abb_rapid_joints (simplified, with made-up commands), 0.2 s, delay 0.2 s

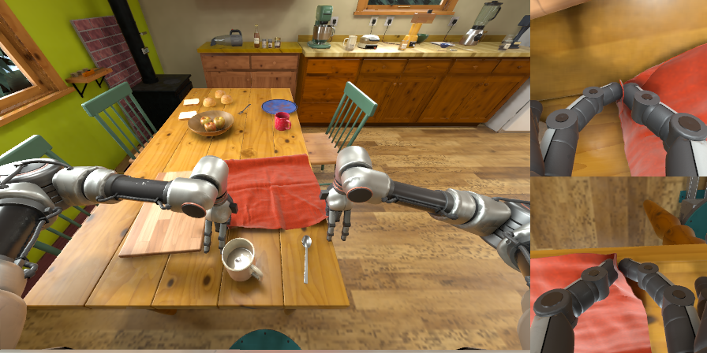R joints 62 49 -73 131 73 -98 -104, 472 -222 785, 0 0 -100, -100 -4 0, 0, tips 0 -7 145, 23 77 146, 0 7 148, -23 77 146. L joints 79 38 -95 134 76 -88 -99, 433 130 784, 0 0 -100, 97 -25 0, 0, tips 0 11 146, 23 -87 141, 0 -4 148, -23 -77 145. Torso joints 582. Base. Head 0 45. Camera 132 0 1315, 71 0 -71, 0 -100 0
T_ROB_R: MoveAbsJ [62.0,49.1,-73.4,130.8,72.9,-97.8,-104.2], v10, fine, tool0;
T_ROB_R: g_MoveTo 0.0;
T_ROB_R: Set_thumb [0.0,-7.4,145.5];
T_ROB_R: Set_index [23.0,77.4,145.5];
T_ROB_R: Set_middle [0.0,7.3,148.3];
T_ROB_R: Set_ring [-23.0,77.4,145.5];
T_ROB_L: MoveAbsJ [79.0,38.5,-94.8,134.1,75.9,-87.6,-98.5], v10, fine, tool0;
T_ROB_L: g_MoveTo 0.0;
T_ROB_L: Set_thumb [0.0,10.5,145.5];
T_ROB_L: Set_index [23.0,-87.4,141.1];
T_ROB_L: Set_middle [0.0,-3.7,147.6];
T_ROB_L: Set_ring [-23.0,-77.2,145.1];
Set_torso [582.5];
Set_base [0.0,0.0,0.0];
Set_head [0.0,44.9];

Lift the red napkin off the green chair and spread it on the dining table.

T_ROB_R: MoveAbsJ [61.8,49.7,-73.3,131.2,72.8,-97.6,-104.3], v20, fine, tool0;
T_ROB_R: g_MoveTo 0.2;
T_ROB_R: Set_thumb [0.0,20.6,128.5];
T_ROB_R: Set_middle [0.0,-35.0,116.5];
T_ROB_R: Set_ring [-23.0,77.4,145.6];
T_ROB_L: MoveAbsJ [79.0,38.9,-95.1,135.1,75.3,-87.6,-100.1], v20, fine, tool0;
T_ROB_L: Set_thumb [0.0,-18.4,129.0];
T_ROB_L: Set_index [23.0,-89.1,140.3];
T_ROB_L: Set_middle [0.0,37.0,116.2];
